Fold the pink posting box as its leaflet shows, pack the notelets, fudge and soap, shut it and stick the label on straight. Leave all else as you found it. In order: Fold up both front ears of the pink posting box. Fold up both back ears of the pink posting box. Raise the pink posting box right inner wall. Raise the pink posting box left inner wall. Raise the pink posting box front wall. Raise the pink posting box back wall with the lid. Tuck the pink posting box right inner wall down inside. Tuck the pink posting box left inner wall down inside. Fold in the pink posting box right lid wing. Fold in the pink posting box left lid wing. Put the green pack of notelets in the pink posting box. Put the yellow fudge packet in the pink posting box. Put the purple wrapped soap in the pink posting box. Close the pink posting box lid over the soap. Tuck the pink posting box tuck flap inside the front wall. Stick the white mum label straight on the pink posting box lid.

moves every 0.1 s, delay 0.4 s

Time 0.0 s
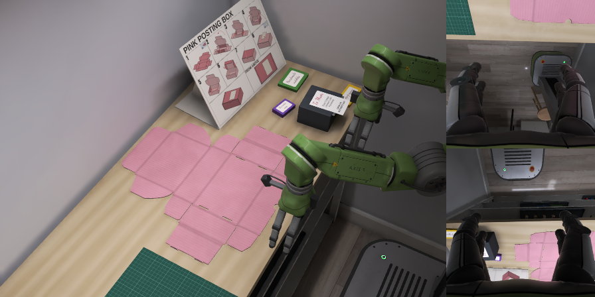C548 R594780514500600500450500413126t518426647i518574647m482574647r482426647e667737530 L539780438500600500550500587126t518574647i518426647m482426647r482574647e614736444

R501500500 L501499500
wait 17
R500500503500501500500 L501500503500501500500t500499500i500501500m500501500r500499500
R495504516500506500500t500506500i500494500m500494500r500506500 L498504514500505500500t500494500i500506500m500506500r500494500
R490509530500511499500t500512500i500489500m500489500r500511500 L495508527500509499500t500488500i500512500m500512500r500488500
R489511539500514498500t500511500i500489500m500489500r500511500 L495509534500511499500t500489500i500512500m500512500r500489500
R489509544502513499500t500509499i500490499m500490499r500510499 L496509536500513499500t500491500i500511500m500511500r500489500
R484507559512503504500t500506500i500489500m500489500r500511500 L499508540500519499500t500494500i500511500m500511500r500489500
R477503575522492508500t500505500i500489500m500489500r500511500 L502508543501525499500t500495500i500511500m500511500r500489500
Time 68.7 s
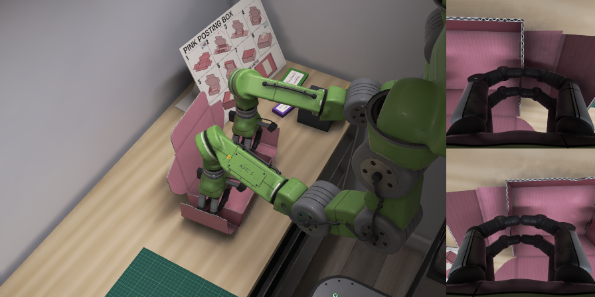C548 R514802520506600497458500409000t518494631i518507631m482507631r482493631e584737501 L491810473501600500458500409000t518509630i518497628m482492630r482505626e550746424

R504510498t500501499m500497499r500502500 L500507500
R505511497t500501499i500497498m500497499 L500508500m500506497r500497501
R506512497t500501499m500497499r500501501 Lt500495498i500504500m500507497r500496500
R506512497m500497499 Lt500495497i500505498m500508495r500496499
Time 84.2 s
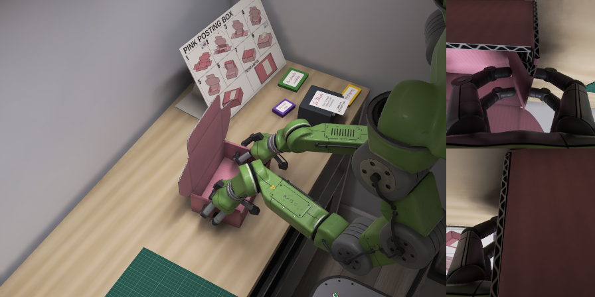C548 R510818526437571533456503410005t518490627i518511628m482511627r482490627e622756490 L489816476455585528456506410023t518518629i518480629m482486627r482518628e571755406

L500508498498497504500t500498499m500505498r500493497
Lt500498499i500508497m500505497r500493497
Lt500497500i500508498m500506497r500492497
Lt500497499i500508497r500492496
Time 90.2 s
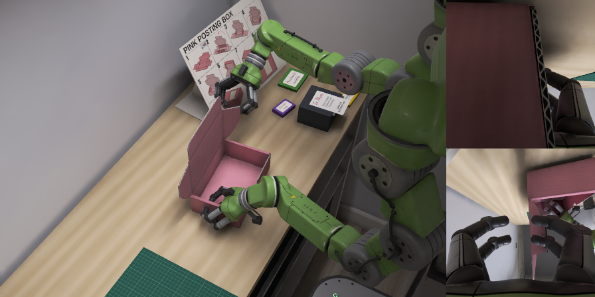C548 R501785542451558435580500440033t518475630i518524631m482526630r482475631e584737529 L487818474434570527462499408005t518511628i518490627m482491627r482512628e576757400

R487505478499495501500t500499500i500502500m500502501r500498500
R487505482500496500500t500500499m500501501
R488505485501497499500t500502498i500498498m500496499r500501498
R488504487501497499500t500501499m500494499r500502499
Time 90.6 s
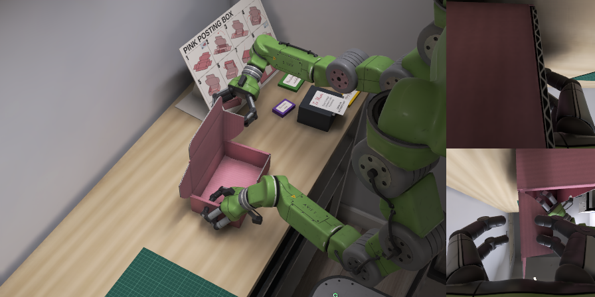C548 R499787532456543421587500451043t518470631i518529631m482534630r482471631e580737530 L487818474434570526462499408005t518511628i518490627m482491627r482512628e576757400

R489504488500497500500t500503499i500495498m500490498r500505498
R491503491
R494503494t500504499i500494499m500492499r500506499
R495502496t500504500i500495500m500494500
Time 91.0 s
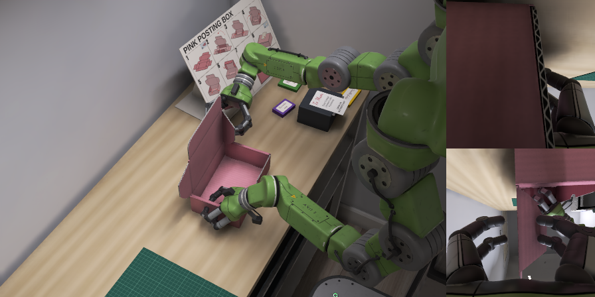C548 R495789525461542418590500457046t518469631i518531631m482535631r482469631e574735530 L487818474434570526462498408005t518511628i518490627m482491627r482512628e576757400

R495501497t500503500i500496500r500504500
R496501497t500503500i500497500m500496500
Ri500497500m500496500r500503500
Rt500503500m500496500r500503500
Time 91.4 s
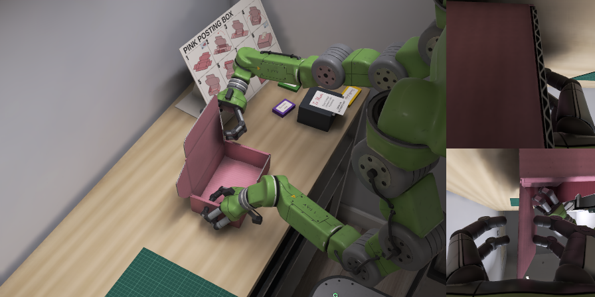C548 R492790521464541417592500460038t518473630i518526629m482527629r482474629e570733530 L487818474434570526462498408005t518511628i518490627m482491628r482512628e576757400

R499501499t500503500i500497500m500496500r500503500
Rt500503500i500497500m500496500r500503500
Rt500503499i500497499m500496499r500503499
Ri500497499m500496499r500503499
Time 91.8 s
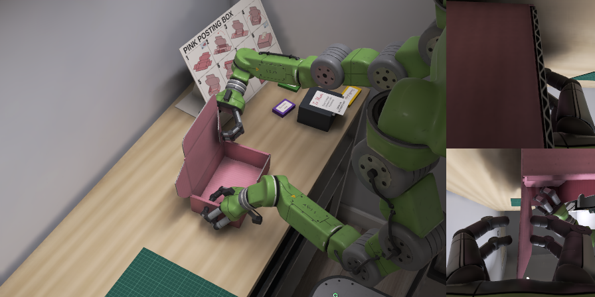C548 R491790520463542417591500460029t518477630i518522629m482523629r482478629e570733530 L487818474434570526462498408005t518511628i518490627m482491628r482512628e576757400

Rt500502500m500496500r500503500
Rt500502500i500498500m500496499
Rt500502500i500498500m500496499r500502500
Rt500503500i500497500m500495499r500503500
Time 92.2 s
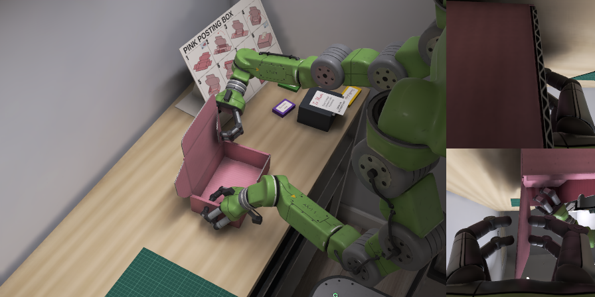C548 R491791520463542417591500460022t518480629i518518629m482520629r482481629e570733530 L487818474433570526462498408005t518511628i518490627m482491628r482512628e576757400

Rt500503499i500496499m500494498r500504499
Rt500504499i500495499m500493498r500505499
R499500498t500504499i500494498m500493498r500506498
Rt500504499i500494498m500493498r500506498
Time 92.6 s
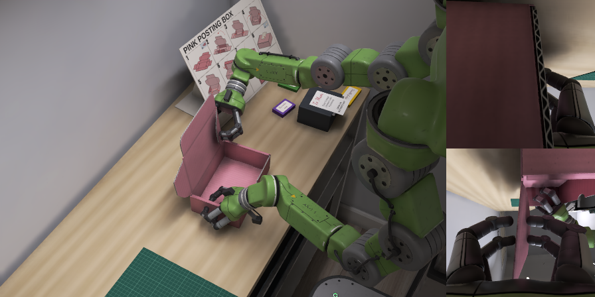C548 R491791520463542417591500459017t518483629i518516628m482518629r482484629e570733530 L487818474433570526462498408005t518511628i518490627m482491628r482512628e576757400

R499500499t500504499i500493498m500493498r500507498
Rt500504499i500493497m500493497r500507497
R498500499t500504499i500492497m500492497r500508497
Ri500492496m500492496r500509496
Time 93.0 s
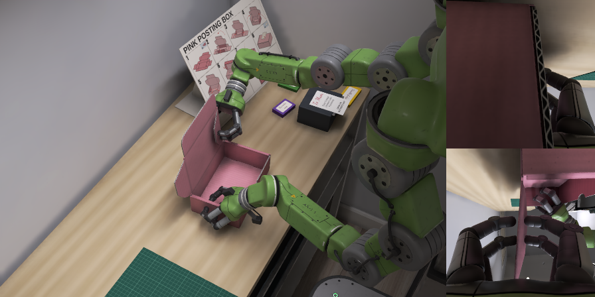C548 R491791520463542417591500459009t518487628i518512628m482512628r482488628e570733530 L487818474433570526462498408005t518511628i518490627m482491628r482512628e576757400

Rt500503498i500491495m500491495r500510495
Rt500504498i500490495m500490494
R499501498i500489494m500489494r500511494
Rm500488493r500512493
Rt500505497i500488493r500513493
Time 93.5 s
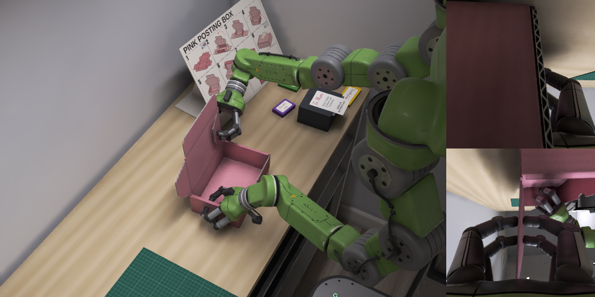C548 R491791520463542417591499459003t518491628i518510628m482510629r482489629e570733530 L487818474433570526462498408005t518511628i518490627m482491628r482512628e576757400

Ri500487493m500487492r500513492
Rt500506496i500487492m500486491r500514491
Ri500486491r500515491 Lt500487492i500519488m500520487r500478486
Rt500507496i500485491m500485491 L500509497500501499500t500489493i500516490m500517489r500481488
Ri500485490m500484490r500516490 L500506498500502498500t500492496i500511494m500512493r500486493
Rt500508495i500484490m500483489r500517489 L500503500500502497500t500497498i500504498m500505498r500495498
Ri500483489 L500499501500502495500t500501500i500500499m500501500r500500501
Rt500509494m500482488r500518488 L500491500497501491500i500499499m500499500r500501500
L502481500495501487500i500500499m500499500r500500501
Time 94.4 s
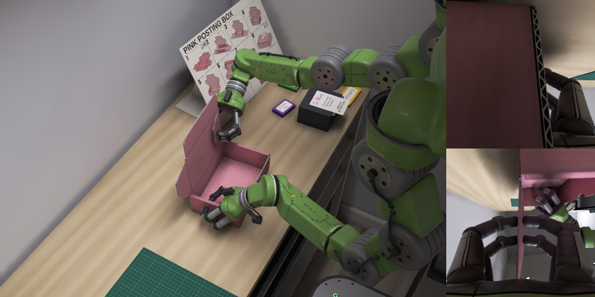C548 R491791520463542417591499459003t518491628i518510628m482510629r482489628e570733530 L487818474434571526462498408005t518511628i518491627m482491628r482512628e576757400

Rt500510493i500482487m500481487r500519487 L504474500492502483500t500500499i500499500
L504471499489505480500t500501499i500498500m500498500r500501499
Rt500511492i500481486m500480486r500521486 L503471498487509479500t500502499
L500474497488512479500m500498500
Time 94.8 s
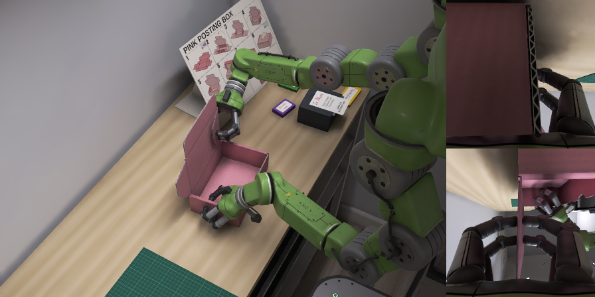C548 R490791520463542417591500460003t518491628i518510628m482510629r482489628e570733530 L487817475440576526460499408007t518513629i518490628m482490628r482514629e575756401

Rt500512492i500479485m500478485r500522485 L495477493492517482500r500499500
Ri500479484m500477483r500522484 L490481489497522486500t500500501i500498501m500497501r500500501
Rt500513491i500478483 L486485485503524490500i500497502m500497502r500501502
L483487483507524492500t500501502m500497502
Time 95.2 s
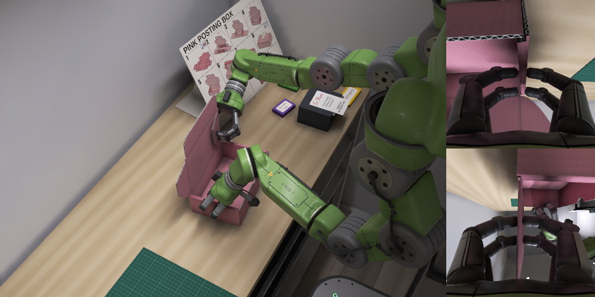C548 R490791520464542417592499460003t518491628i518510628m482510629r482489628e570733529 L489807474463591517453498412011t518515629i518488628m482489628r482515629e568751409

L482488482509524493500i500497502m500498501
R501499499 L482489483510524494500m500498501
L481489485510524495500
L479489487510524497500
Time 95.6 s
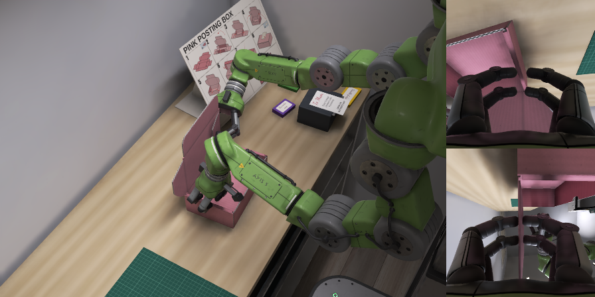C548 R490791520463542417591500460002t518491628i518510629m482510629r482490628e570734529 L486799470487597519430504428013t518516629i518486628m482486629r482515629e558746415

L477488490511524501500
L474488493513522505500
L472487498514520510500
L471487501514518513500
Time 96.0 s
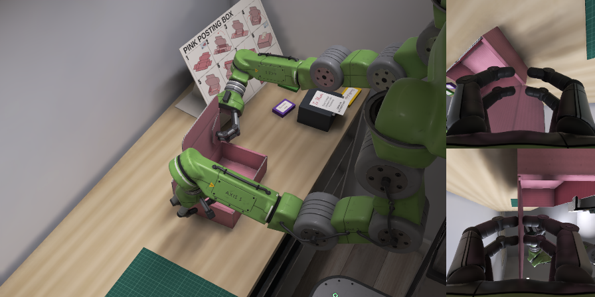C548 R490791520463542417591500459002t518491628i518510629m482510629r482490628e570734529 L479794464504594534411520458017t518517630i518484630m482484630r482516630e547744414

L470487503514516514500
L472488505515515513500i500499500m500499500r500501500
L485493508513509509500
L498498512511503503500t500501500i500498500m500498500r500502500
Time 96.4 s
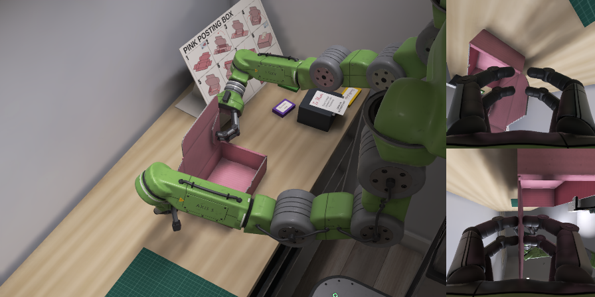C548 R490791520463542417591500459002t518491628i518510629m482510629r482490628e570734529 L468789462513587548402518493017t518517630i518484630m482484630r482516630e535741414

L507500513510500499500
L510500512510499499500t500503500i500498500m500498500r500503500
L514501507507499499500i500498500m500494502
Ri500478481m500476482r500522485 L518501503505500499500t500503500i500498500m500491504r500502500
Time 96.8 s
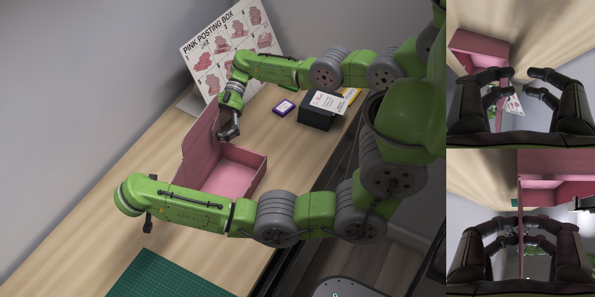C548 R490791520463542417591500459002t518491628i518510629m482510629r482490628e570734529 L457785464510578562401500516018t518517630i518483630m482483631r482516630e527740412

L520502503504500499500t500504500i500495500m500485505r500505500
L521504505505500499500t500502500i500498500m500486506r500502500
L521504509508502499500t500506501i500494500m500481506r500506500
L520504511511505498500t500502500i500498500m500489504r500502500
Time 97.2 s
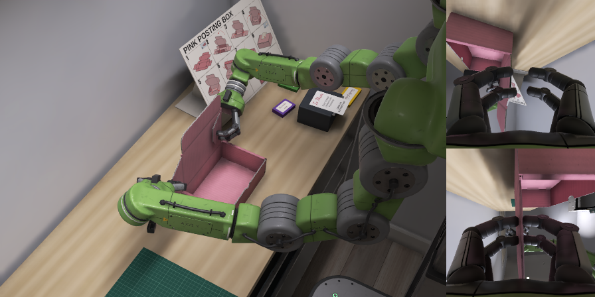C548 R491791521463542417591500459002t518491628i518510629m482511629r482490628e570733530 L459785468511569572401500516022t518519630i518481630m482487626r482519630e529742411

L518505515514507497500t500506501i500494500m500487502r500507500
L516505517514508496500t500501500i500498500m500495501r500502500
L515505518512508497500t500506501i500493500m500491500r500507500
L514504518508508498500t500502499i500498500m500497500r500502500
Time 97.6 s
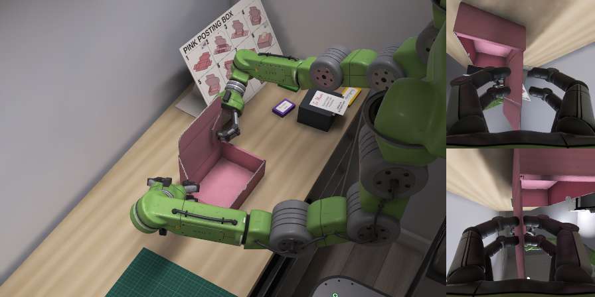C548 R490791520463542417591499459002t518491628i518510629m482511629r482490628e570734529 L467785470513562577401499517030t518523630i518477630m482474631r482523630e535746410

L512504520504507499500t500506502i500493503m500492503r500506503
L509503521501506500500t500501500i500499500m500499501r500501500
L506503519500504500500m500501500
L504503517500503500500t500498498m500503500
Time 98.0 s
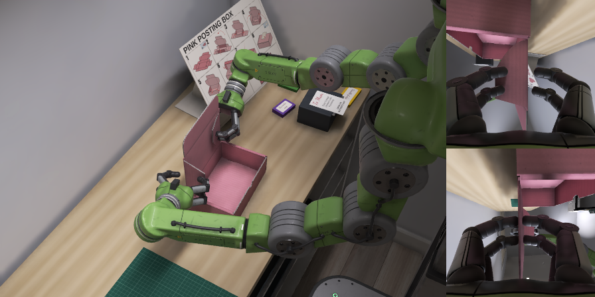C548 R490791520463542417591500460002t518491628i518509629m482511629r482490629e570733529 L474787477525546585404500528040t518528631i518472631m482465632r482528630e534747411

L503503515500503500500t500499500i500502500m500508500r500499500
L503503514500503500500t500498499i500504499m500511499r500495499
L502502511t500498499i500505498m500510498r500495498
L501502506t500495498i500508497m500511495r500492497
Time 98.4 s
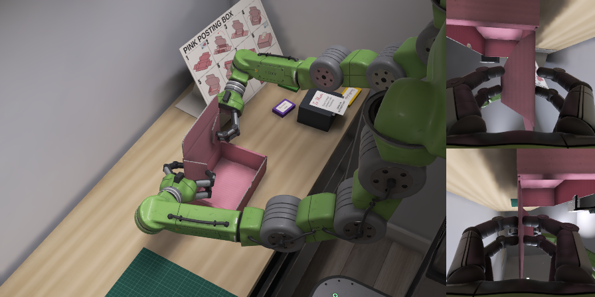C548 R490791520463542417591500460002t518491628i518509629m482510629r482490629e570734529 L477789485533542584407500537046t518531631i518469631m482461633r482531631e530746415

L501501504t500495499m500508496
L501500504t500494499i500507499m500508497r500493499
L501500502i500507499m500508497
L501500501t500496499i500507498m500508497r500494499
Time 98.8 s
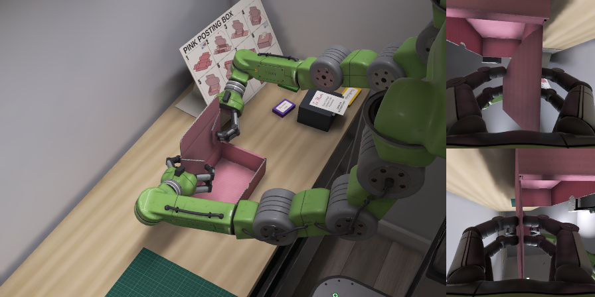C548 R490791520463542417591500459002t518491628i518510629m482510629r482490628e570734529 L478790491537542583409500541041t518529630i518472630m482470632r482528630e527745418

Lt500496499i500507498m500508496r500494499
Ri500477481m500476481r500522486 L502500500t500496499i500508497m500509496r500494498
Lt500496499i500508497m500510495r500494498
Lt500495499i500509497m500510495r500493498
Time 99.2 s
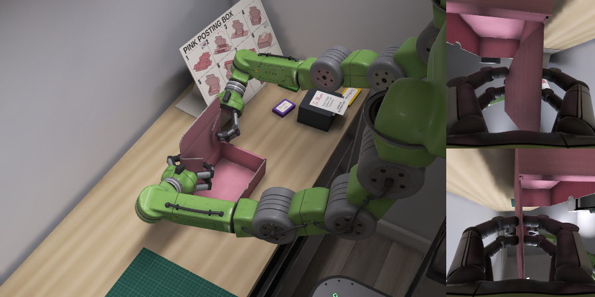C548 R490791520463542417591500459002t518491628i518510629m482510629r482490628e570734529 L478791493536542583408500540033t518525629i518475629m482474630r482523628e527745419

L502501499r500493498
Lt500495499i500510496m500511494r500492498
L502500499t500494499i500510496m500512494r500492498
Li500511495m500512493r500491498
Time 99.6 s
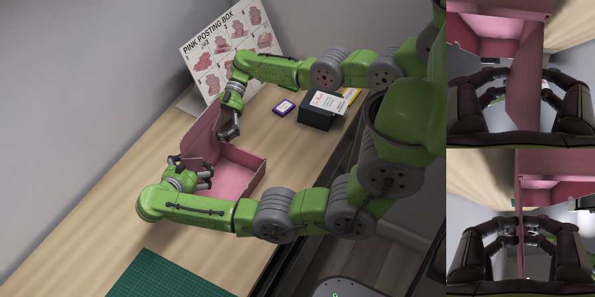C548 R490791520463542417591500459002t518491628i518510629m482511629r482490628e570734529 L478791493536542583408500540031t518524628i518477629m482475631r482522628e528745419

hold
Lt500493498i500512494m500513492r500491497
L502500498
Li500513493m500514491r500490497
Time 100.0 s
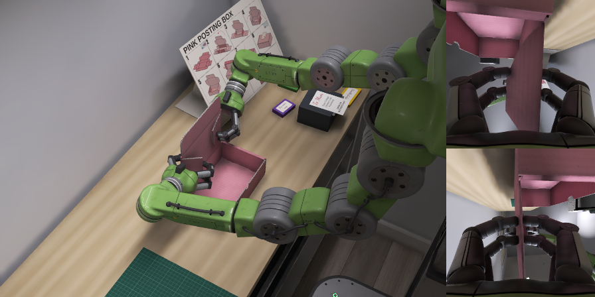C548 R490791520463542417591500459002t518491628i518510629m482511630r482490628e570734529 L478791494536543583408500539029t518523628i518478629m482477631r482521627e528745419

Ri500477479m500475479r500521486 Lt500493499i500513493m500514491r500490498
Li500513493m500514491r500490498
Lt500493499i500513492m500514490r500490498
Li500514491m500514489r500489497
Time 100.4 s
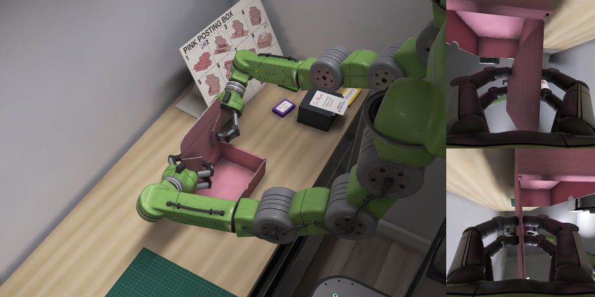C548 R490791520463542417591500460002t518491628i518509629m482511630r482490629e570734529 L478791494535543583408500539026t518522627i518479628m482478630r482519626e528745419

Lt500493498m500514489
Li500514491m500514489r500489497
Lt500487497i500521488m500521486r500482494
Lt500487497i500521488m500521486r500482494
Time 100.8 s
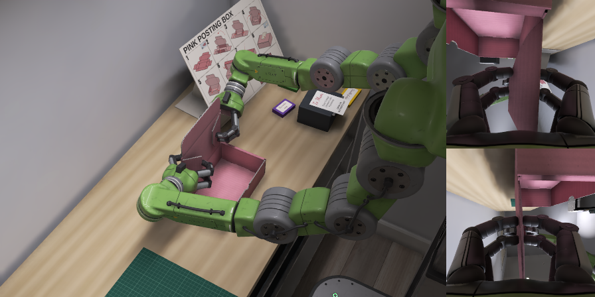C548 R490791519463542417592500460002t518491628i518509629m482511630r482490629e570734529 L479791494536542583408500539022t518520627i518482628m482481630r482518626e528745419

Lt500487497i500521487m500520486r500482494
Rt500514489i500479483m500476481r500522482 Lt500490496i500518489m500516486r500483491
L500499493t500493497i500514493m500511491r500488494
L501499493t500499499i500505498m500503497r500497498
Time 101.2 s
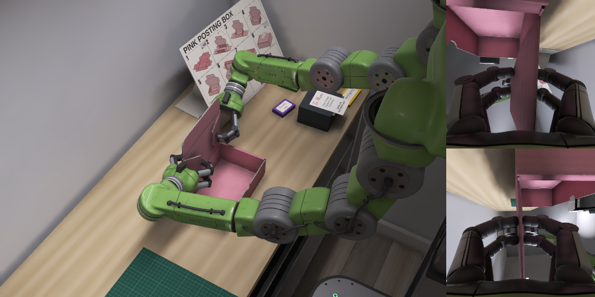C548 R490791518464542417592500460002t518491629i518509629m482511630r482490629e570734528 L479791495536542583408500539015t518516626i518485627m482485629r482514626e528745419

L502499493t500500499i500502499m500501499r500499499
L503500492t500501499i500501499m500500498r500500499
L503500492t500498499i500503498m500503497r500497499
L503500492t500498499i500503498m500503496r500497498
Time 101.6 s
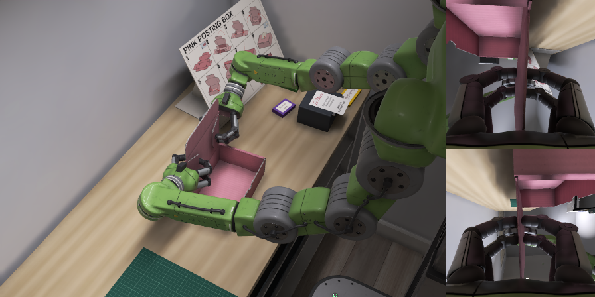C548 R490791518464542417592500460002t518491629i518509629m482511630r482491630e570734528 L479791495536543583408500539005t518509626i518489627m482492630r482509626e528745419

L503500492t500499500i500501498m500501496r500498498
L503500492t500506499i500495498m500494495r500505498
L503500491t500502499i500500498m500497495r500500499
L502500490t500507499i500495499m500492495r500504499
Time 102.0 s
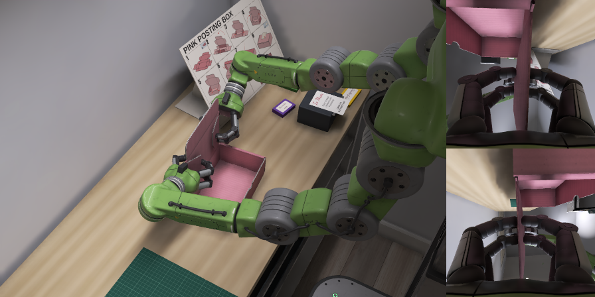C548 R490792518464542417592500460002t518491629i518508629m482511630r482491630e570734528 L480791494536542583408500540010t518513628i518486629m482488632r482512627e529746419

L501500490t500504500i500498500m500497496r500501500
L501500490t501510502i500492501m500492496r500507500
L501500490t501506501i500496502m500498497r500503500
L500500487t501510501i500490502m500494497r500508500
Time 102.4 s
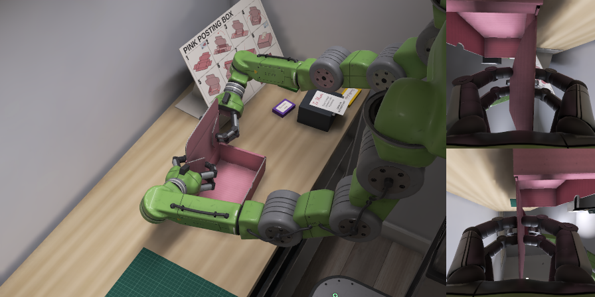C548 R490791519464542417592500460002t518491629i518508629m482511630r482490630e570734529 L481791492536542583408500540022t518519629i518481628m482480631r482519629e530746418

L499500485t500511505i500486505m500492502r500510503
L498499484t501515512i500481512m500488510r500516511
L497498483t500513515i500484515m500486517r500517516
L492498476t499504510i500493511m500494513r500508512
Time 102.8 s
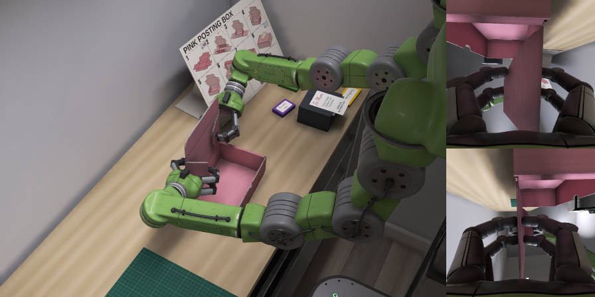C548 R490791519464542417592500460002t518491629i518509629m482511630r482490630e570734529 L481791489536543583408500540040t519530631i518474629m482469629r482529630e531747417

L488497469i500501505m500500507r500499505
L485497465t499500501i500504502r500494501
L486497467t500498499m500502501
L492498480i500502500
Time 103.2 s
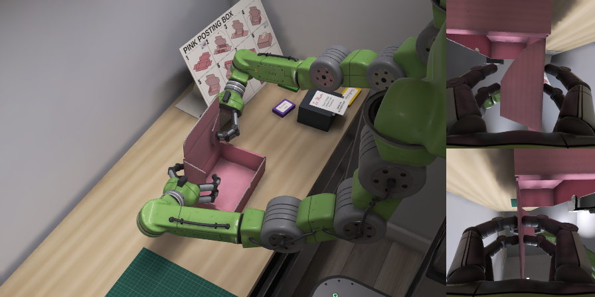C548 R490791520463542417591500460002t518491629i518509629m482511630r482490630e570734529 L480791482536542583408500540079t520547645i518453643m482453642r482549644e531747414

L498498493t500498499
hold
hold
hold
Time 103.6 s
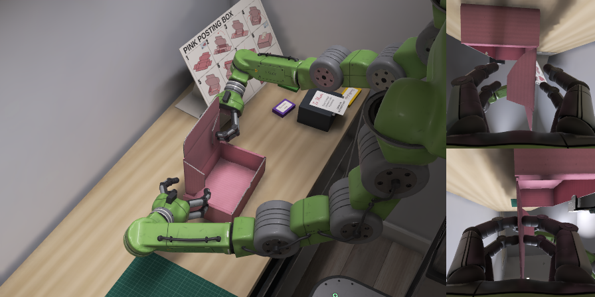C548 R490791520463542417591500459002t518491629i518509629m482511630r482490630e570734529 L474790468536542583408500540073t518545647i518456646m482456646r482544646e526745410

hold
L501499499
L502499498
hold
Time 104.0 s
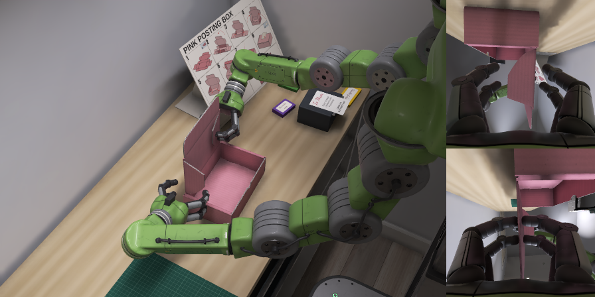C548 R490791520463542417591500459002t518491629i518509629m482511630r482490630e570734529 L474790468536542583408500540071t518543646i518457646m482456646r482544646e525744409

hold
hold
L497499505t500499500i500502500m500502500r500498500
L493500510500499500500t500492499i500511499m500512499r500488499
L491499513500498500500t500498497i500502497m500502497r500498497
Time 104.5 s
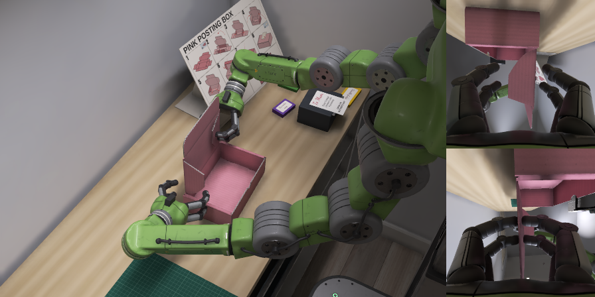C548 R490791520463542417591500459002t518491629i518509629m482511630r482490630e570734529 L474790468536542583408500540071t518543646i518457646m482456646r482544646e526744409

L494498514500498500500t500497493i500502493m500502493r500498493
L500494516i500499493m500499493r500501493
L506491518t500497493i500502493m500502493r500498493
L510494520t500497495i500504493m500504493r500497493
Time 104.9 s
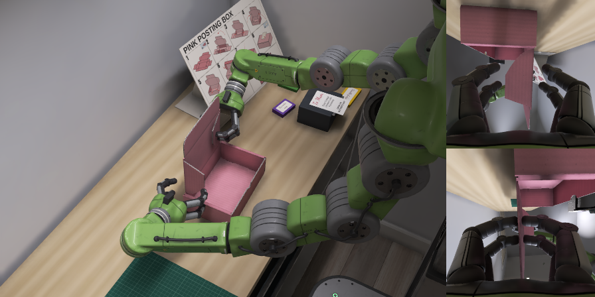C548 R490791520463542417591500459002t518491629i518509629m482511630r482490630e570734529 L472790470536542583408500540066t518541646i518460646m482459646r482541646e524743410

L511500520500501500500i500504493m500504493r500496493
L509502520500502500500i500504495m500504495r500496495
L507503518500502500500t500497496i500504497m500505497r500495497
L505504517500503500500i500505499m500505499r500495498
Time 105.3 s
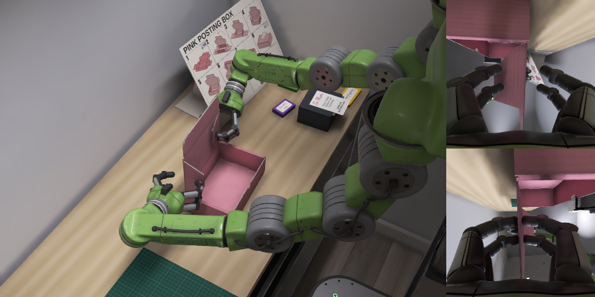C548 R490791520463542417591499459002t518491629i518509629m482511630r482490630e570734529 L471788476535542584408500539058t518538638i518463638m482463638r482537639e524743412

L504504515500504501500t500494497i500505500m500499500r500496499
L503502512t500492499i500505500m500498500r500495500
L503501508500501500500t500494499i500505500r500495500
L502500506t500493499i500505500r500495500
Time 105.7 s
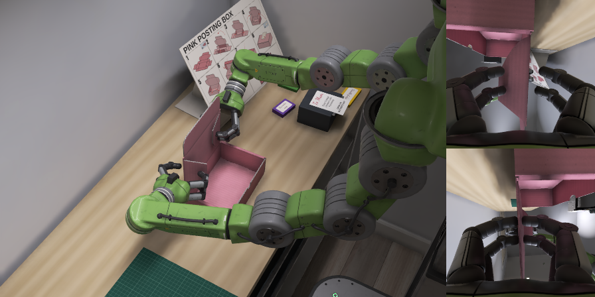C548 R490791520463542417591500459002t518491629i518509629m482511630r482490629e570734529 L474789485537542583409500541050t518535634i518469631m482468631r482532632e525744416

L501500504t500496500i500504500r500495500
L501500502t500498500
Lt500499500i500501500
Lt500499500
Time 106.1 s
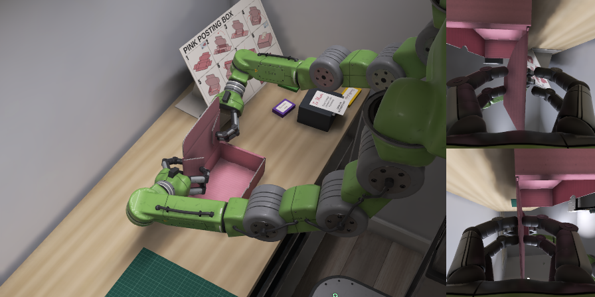C548 R490791520463542417591499459002t518491629i518509629m482511630r482490629e570734529 L475791490540542581410500544036t518526631i518475631m482468631r482526631e522742419

Lt500500499i500506498m500507499r500494498
L501499500
Ri499478482m499476481r499522483 Lt500499499i500506498m500507498r500494498
Lt500498499i500504499m500505498
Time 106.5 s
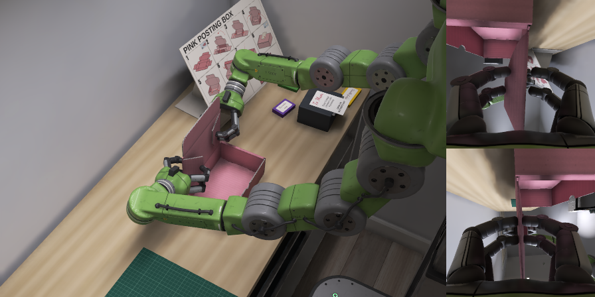C548 R490791520463542417591499459002t518491629i518509629m482511630r482490629e570734529 L475791491540542581410500544029t518522631i518478631m482468631r482521631e522742419

Lt500497500m500505499r500497500
Lt500497499i500504499m500505499r500496499
Lt500496499i500505499m500506499r500495498
Lt500496499i500506499m500506499r500494498
